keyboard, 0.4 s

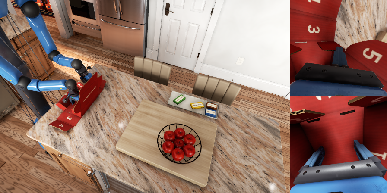R -483 1108 886, 0 100 0, -93 0 38, 94. L -372 1029 1006, 44 88 -17, 82 -47 -33, 0. Base. Camera 1123, 3 75 67, 100 -4 0

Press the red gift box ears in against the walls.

R> a3 r33 s1 l1 x5 L> a11 f5 w4 k1 l2
